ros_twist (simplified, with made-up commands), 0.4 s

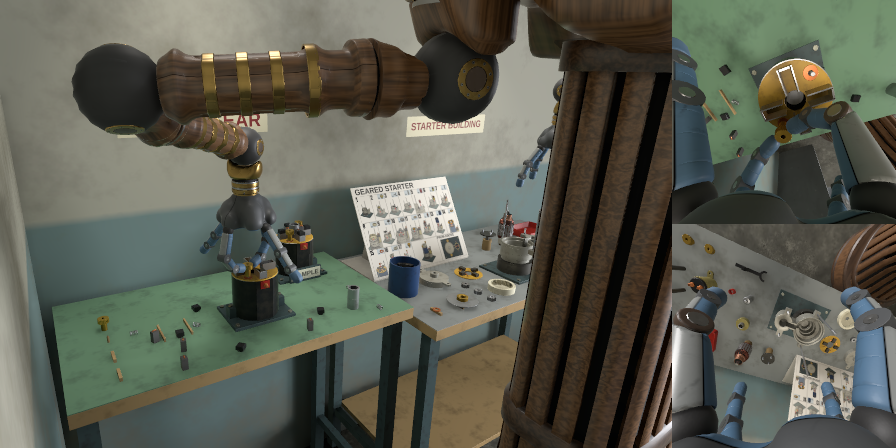R 390 -636 1060, 0 0 -100, 44 90 0, 195, tips 0 -110 179, 109 0 179, 0 109 179, -109 0 179. L 529 363 937, 0 0 -100, 37 -93 0, 20, tips 0 18 164, 143 0 160, 1 -22 163, -142 0 161. Base. Camera -393 791 1373, 77 -56 -31, -58 -81 3

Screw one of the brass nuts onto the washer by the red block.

right_twist: {linear: {x: 0.000, y: 0.000, z: 0.000}, angular: {x: 0.00, y: 0.00, z: 0.00}}
right_gripper: {position: 0.195}
right_thumb: {thumb_x: 0.000, thumb_y: 0.000, thumb_z: 0.000}
right_index: {index_x: 0.000, index_y: 0.000, index_z: 0.000}
right_middle: {middle_x: 0.000, middle_y: 0.000, middle_z: 0.000}
right_ring: {ring_x: 0.000, ring_y: 0.000, ring_z: 0.000}
left_twist: {linear: {x: 0.001, y: 0.002, z: -0.001}, angular: {x: 0.00, y: 0.01, z: -1.01}}
left_gripper: {position: 0.004}
left_thumb: {thumb_x: 0.000, thumb_y: -0.011, thumb_z: -0.006}
left_index: {index_x: -0.033, index_y: 0.000, index_z: 0.027}
left_middle: {middle_x: 0.000, middle_y: 0.020, middle_z: -0.010}
left_ring: {ring_x: 0.033, ring_y: 0.001, ring_z: 0.027}
cmd_vel: {linear: {x: 0.000, y: 0.000}, angular: {z: 0.000}}
